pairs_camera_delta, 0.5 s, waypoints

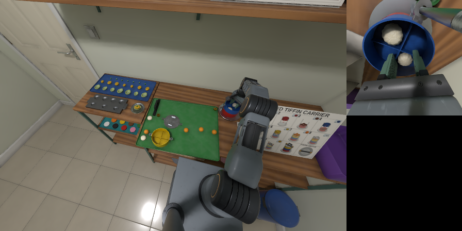R 459 -85 860, 0 56 83, -49 -72 50, 39. Base. Head 14 55. Camera 744, 0 -57 -82

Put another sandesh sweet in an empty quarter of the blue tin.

position x=-49 y=+4 z=-77 rotation rx=+0.1 ry=+4.0 rz=+5.7 grip=+7 | base forward=+0 left=+0 turn_left=+0.0
